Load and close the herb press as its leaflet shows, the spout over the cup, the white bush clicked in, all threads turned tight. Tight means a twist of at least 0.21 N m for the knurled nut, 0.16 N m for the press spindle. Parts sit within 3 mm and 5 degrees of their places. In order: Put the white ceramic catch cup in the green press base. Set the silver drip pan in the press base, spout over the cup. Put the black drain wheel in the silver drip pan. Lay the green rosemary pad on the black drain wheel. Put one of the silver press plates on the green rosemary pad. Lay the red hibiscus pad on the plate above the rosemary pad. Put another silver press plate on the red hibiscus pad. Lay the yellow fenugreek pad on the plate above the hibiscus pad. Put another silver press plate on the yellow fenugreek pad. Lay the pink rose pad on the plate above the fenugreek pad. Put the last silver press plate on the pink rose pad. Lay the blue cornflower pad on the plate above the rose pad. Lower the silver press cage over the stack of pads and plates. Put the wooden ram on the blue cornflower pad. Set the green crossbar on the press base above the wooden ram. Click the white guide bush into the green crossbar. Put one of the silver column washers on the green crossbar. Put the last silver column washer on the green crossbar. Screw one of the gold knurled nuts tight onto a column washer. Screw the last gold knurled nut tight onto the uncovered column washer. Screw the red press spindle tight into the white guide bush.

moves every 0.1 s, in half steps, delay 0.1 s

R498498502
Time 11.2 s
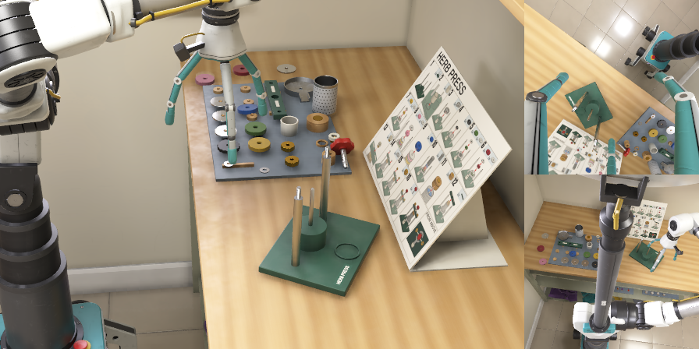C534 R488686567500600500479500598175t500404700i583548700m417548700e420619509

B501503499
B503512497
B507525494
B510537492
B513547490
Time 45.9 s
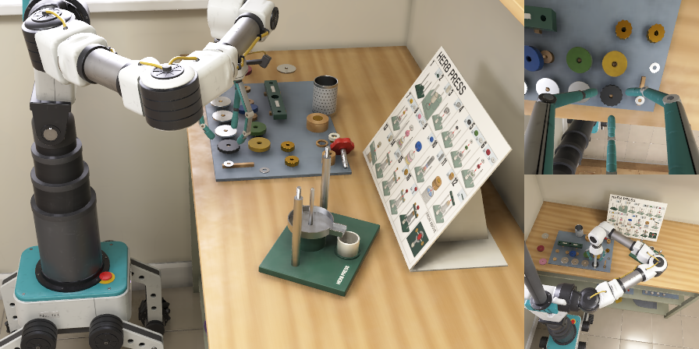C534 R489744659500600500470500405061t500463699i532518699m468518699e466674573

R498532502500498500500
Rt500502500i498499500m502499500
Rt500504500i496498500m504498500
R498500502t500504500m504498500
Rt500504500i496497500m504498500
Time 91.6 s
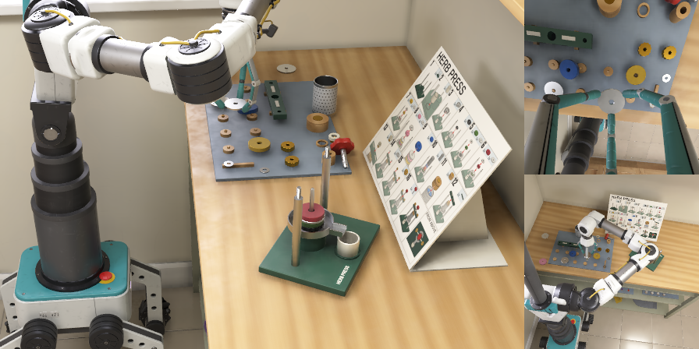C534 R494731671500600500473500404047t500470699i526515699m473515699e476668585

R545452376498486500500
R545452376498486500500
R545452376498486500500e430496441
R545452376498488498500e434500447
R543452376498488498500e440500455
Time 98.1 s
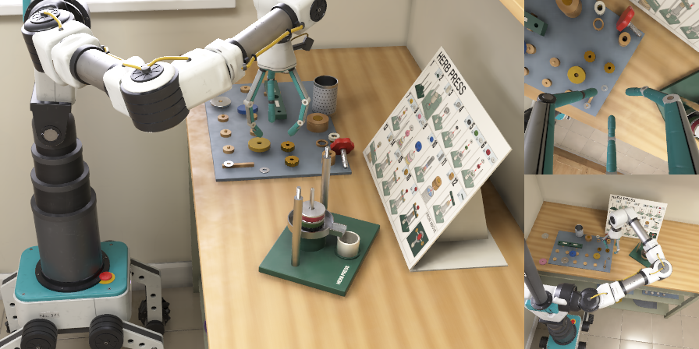C534 R512729640500600499511499401061t500462699i532518700m468518699e461671570

R467568615
R470560601
R475548583
R482532557
R489518534
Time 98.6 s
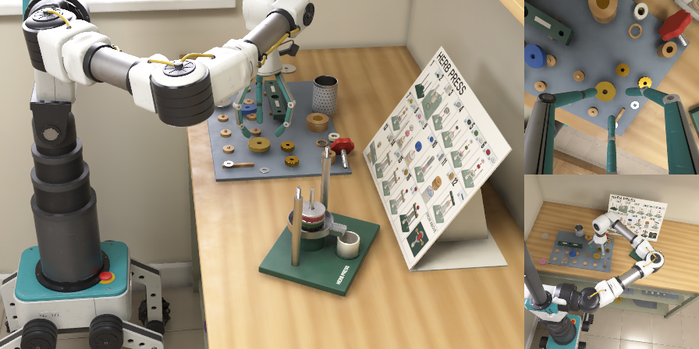C534 R507740660500600499511499401061t500462699i532518700m468518699e471674579

hold
hold
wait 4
R498498500
hold
hold
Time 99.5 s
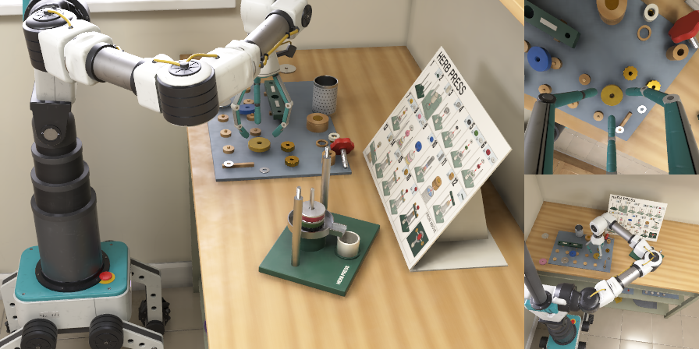C534 R506742661500600500511500401061t500462699i532518700m468518699e472675580

hold
R498518502
R498536502
R498548500
R498546500e494514492
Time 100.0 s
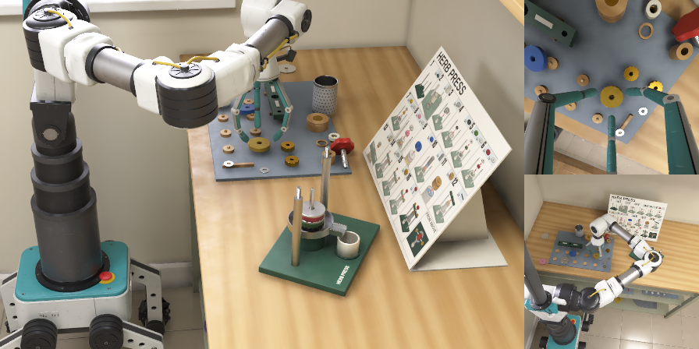C534 R506745661500600500511500401061t500462699i532518700m468518699e472676580

R498532502
R498516502500498500500t500502500i497499500m502499500
Rt500504500i496498500m504498500
R498500502500500500500t500504500i496498500
Rt500504500i496497500m504498500
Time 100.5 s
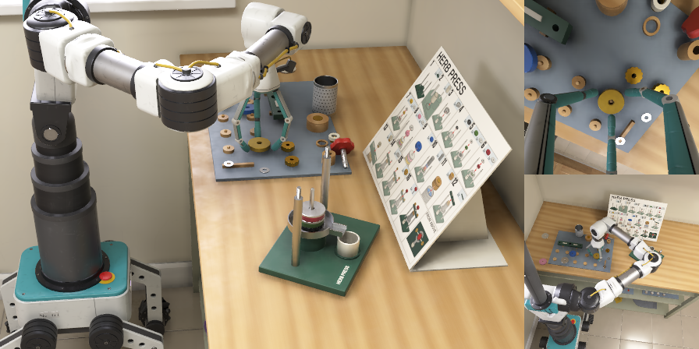C534 R506751661500600500512500401056t500465699i529517700m470517699e472678580

Rt500504500i496497500m504498500
Rt500504500i496497500m504498500
Rt500504500i495498500m504497500
Ri495498499m504497499
Rt500507498i490494497m510494497
R498484502t500508498i489493497m511494497
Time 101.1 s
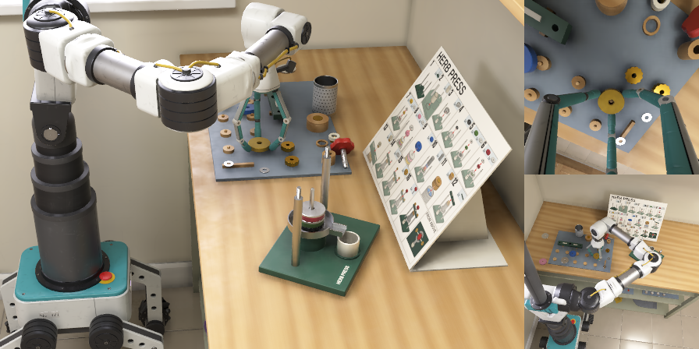C534 R506751661499600500511500401048t500469700i525515700m473515700e472678580

R498460502i490494497
R500432492
R505412472
R514408443
R522414415
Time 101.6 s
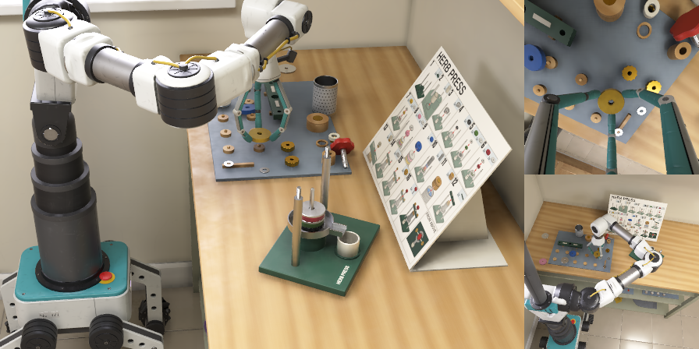C534 R507742660500600500511500401046t500470699i525514699m474515699e471675579

R526422397
R529430387
R529432385
R529432383e442486456
R531430383
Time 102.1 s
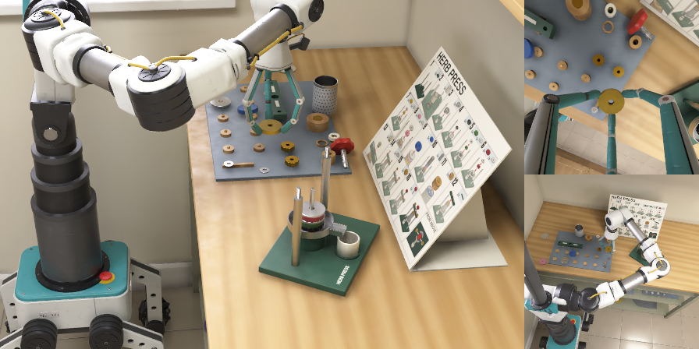C534 R512727639499600500511500401046t500470699i525514699m474515699e461672569

R531430383
R531432383
R531432383
R529434383
R529436381
